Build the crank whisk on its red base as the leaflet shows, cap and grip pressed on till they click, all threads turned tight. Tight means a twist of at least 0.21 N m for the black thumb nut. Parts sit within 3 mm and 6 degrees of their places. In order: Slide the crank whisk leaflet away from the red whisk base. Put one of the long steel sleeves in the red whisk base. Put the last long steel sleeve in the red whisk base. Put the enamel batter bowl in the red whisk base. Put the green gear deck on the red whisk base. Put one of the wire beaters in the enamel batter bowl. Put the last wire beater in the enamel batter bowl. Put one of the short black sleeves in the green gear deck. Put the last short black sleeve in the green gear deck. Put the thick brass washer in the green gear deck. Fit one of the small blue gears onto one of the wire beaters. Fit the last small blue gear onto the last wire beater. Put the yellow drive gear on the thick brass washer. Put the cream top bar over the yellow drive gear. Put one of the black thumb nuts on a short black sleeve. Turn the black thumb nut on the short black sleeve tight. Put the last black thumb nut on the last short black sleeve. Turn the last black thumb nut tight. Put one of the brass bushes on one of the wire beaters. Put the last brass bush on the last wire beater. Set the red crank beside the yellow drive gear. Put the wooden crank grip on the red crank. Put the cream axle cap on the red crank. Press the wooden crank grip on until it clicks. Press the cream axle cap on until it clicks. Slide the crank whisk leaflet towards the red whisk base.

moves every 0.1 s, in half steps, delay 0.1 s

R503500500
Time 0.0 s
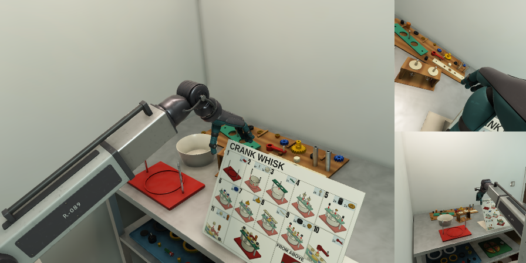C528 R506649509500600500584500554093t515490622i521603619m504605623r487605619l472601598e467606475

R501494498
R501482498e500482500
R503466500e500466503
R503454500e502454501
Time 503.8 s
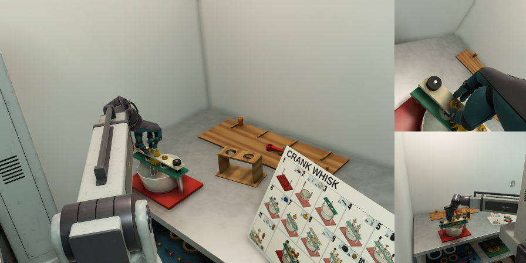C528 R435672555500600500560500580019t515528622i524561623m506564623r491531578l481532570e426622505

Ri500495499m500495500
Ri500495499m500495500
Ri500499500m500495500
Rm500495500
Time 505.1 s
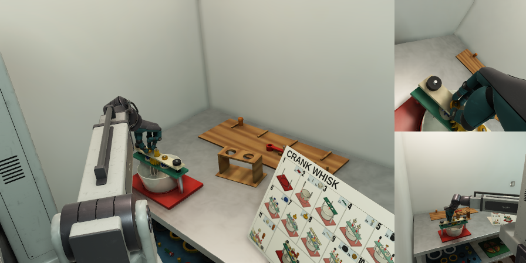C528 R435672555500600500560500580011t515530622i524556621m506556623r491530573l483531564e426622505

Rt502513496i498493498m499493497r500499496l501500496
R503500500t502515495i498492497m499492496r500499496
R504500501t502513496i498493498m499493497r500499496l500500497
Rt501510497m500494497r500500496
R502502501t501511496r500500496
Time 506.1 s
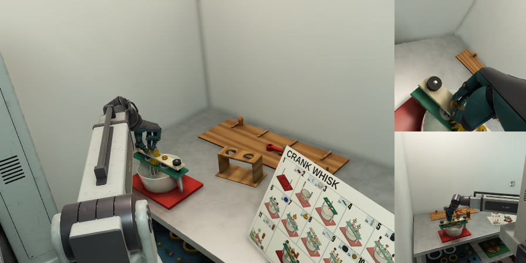C528 R435672555500600500560500580010t514530622i524555621m506556623r492528565l483531556e425622506

R503500500
hold
hold
Rt501508499i498496499m500494498r500501499l500500502
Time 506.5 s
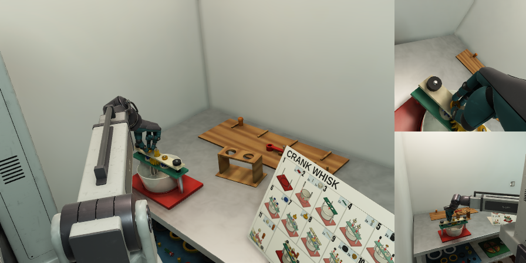C528 R435672555500600500560500580005t515534620i524553621m505555623r492528564l483531556e425622506

Rt501508498i499498499m500493497
R501504498t501509498i499497499
Ri499497499m500495498r499500500
R500506497t500502499i500504501m501502499r500500503l501500505
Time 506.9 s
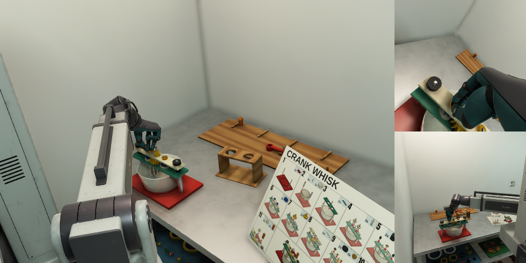C528 R435672555500600500560500580001t515536621i523551620m505554623r492529565l483531557e425622506

R500506497t500494501i502513503m501511501r499501510l500500509
R501506496t500490501i501517503m501514500r500501510
R501504496t500487502i501519502m500514500r500501504
R501502496t499489502i500514501r500501503
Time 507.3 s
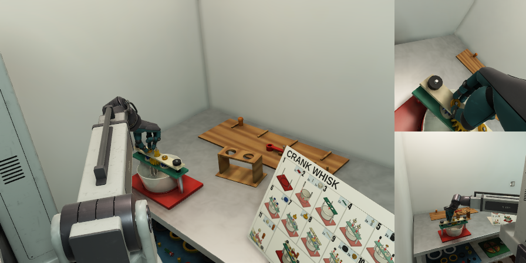C528 R434672554500600500560500580018t515531621i524563623m506565623r492530574l483531565e425622505

R501492496t500496501i499505500m500503500r500501503l500501502
R501474498t499500500i500499500m500499500l500501502
R503466500t500502500l500501505
R503476500
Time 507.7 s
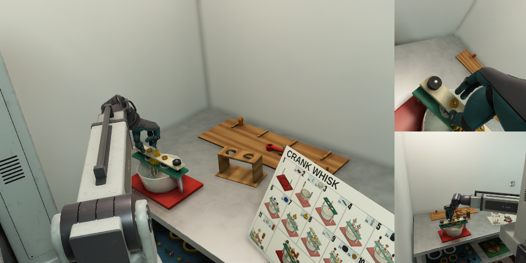C528 R434669554500600500560500580030t515525622i524571623m506570623r492531577l482532567e425621504

Rt500501500i500499500
hold
hold
R516490503
R532480508
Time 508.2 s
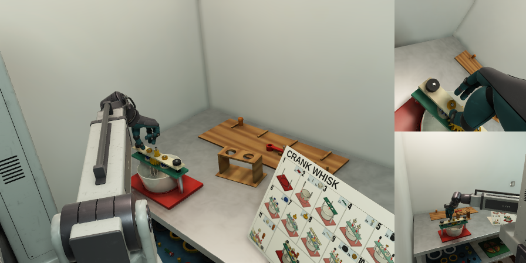C528 R434667554500600500560500580028t515526622i524569623m506569622r492531578l482532570e425618504

R547468515
R557464519
R567478519
R569498520
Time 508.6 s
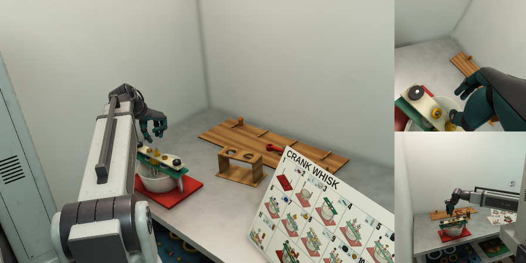C528 R442662557500600500560500580028t515526622i524569623m506569622r492531578l482532570e432613507

R564516519
R554526516
R540522512
R526514506
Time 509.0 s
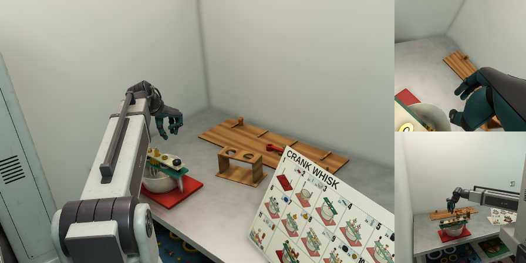C528 R455664561499600500560501580028t515526622i524569623m506569622r492531578l482532570e442615511

R514506501
R506502499
hold
hold
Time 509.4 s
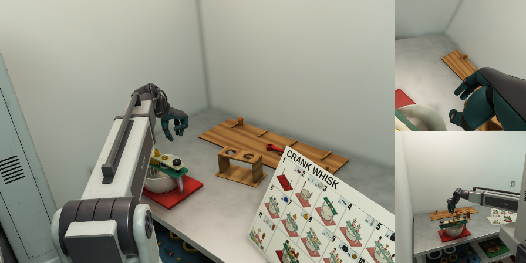C528 R458666562500600500560500580028t515526622i524569623m506569622r492531578l482532570e445617512

R484500497
R464500496
R441498493
R428500493
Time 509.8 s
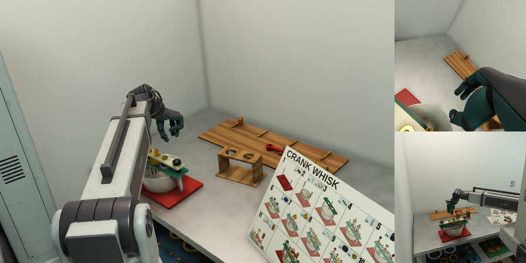C528 R453666562500600500560500580028t515526622i524569623m506569622r492531578l482532570e441617512

R433506494
R448512494
R471514494
R491514495
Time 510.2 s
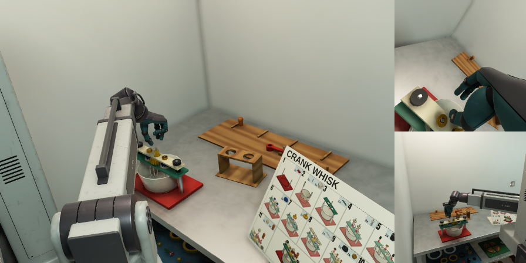C528 R439668560500600500560500580028t515526622i524569623m506569622r492531578l482532570e430618511

R501510498
hold
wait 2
R501500498
R501502498
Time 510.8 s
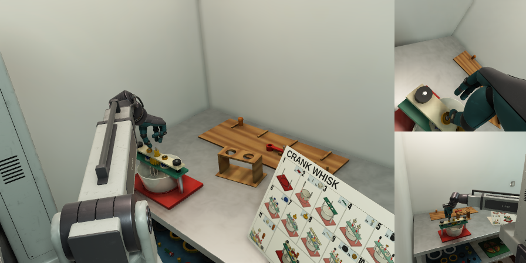C528 R439670560500600500560500580028t515526622i524569623m506569622r492531578l482532570e429620510

hold
R503502500
R503504500
R504504498
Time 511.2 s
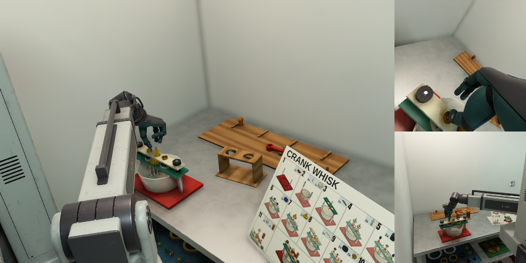C528 R439670560500600500560500580028t515526622i524569623m506569622r492531578l482532570e429620510

R506504499
hold
R503500500
hold
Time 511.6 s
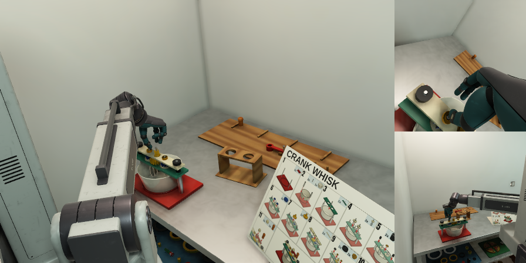C528 R439671560500600500560500580028t515526622i524569623m506569622r492531578l482532570e429621510

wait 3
Rt500500499
hold
hold
R503500500
R504502501t500500501
R504504501
R504504501
R506504502
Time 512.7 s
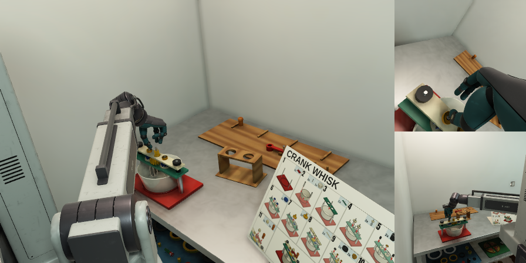C528 R439671560500600500560500580028t515526622i524569623m506569622r492531578l482532570e429621510

hold
R506504499500500500500
R504502498
hold
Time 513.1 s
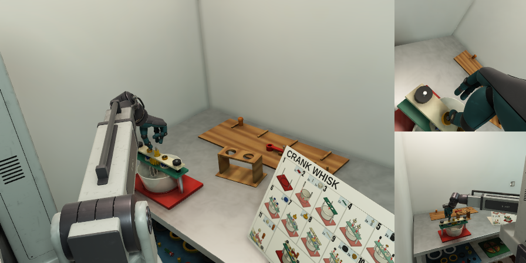C528 R439671560499600499560501580029t515525622i524569623m506569622r492531578l482532570e429621511

Rt500501500
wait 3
R503504503t499502500
R500504503
R500506500
R500506497
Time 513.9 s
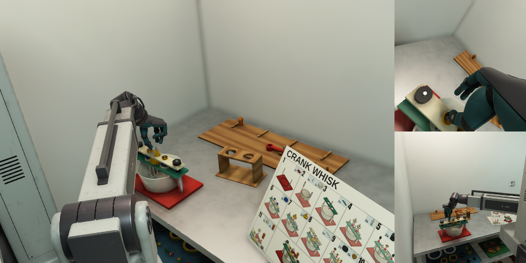C528 R439671560499600499560501580029t514525622i524569623m506569622r492531578l482532570e429621511

R501504496t502501500
R502502494
R504504495
R505504497t501498500
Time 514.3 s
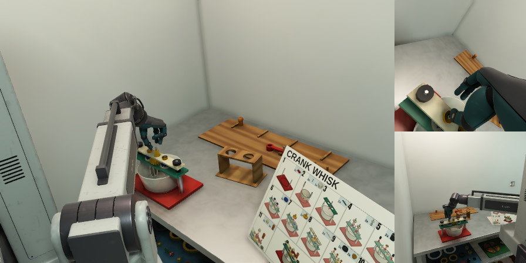C528 R439671560500600500560501580026t515528622i524569623m506569622r492531578l482532570e429621510

R508504499
R509506502t500497500
R507506504t499497501
R505506504
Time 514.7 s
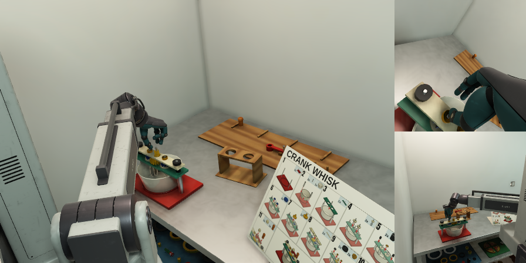C528 R439671560499600500560501580027t516527621i524569623m506569622r492531578l482532570e430621510

R502506501
R498506499t499499501
Rt499499501
hold
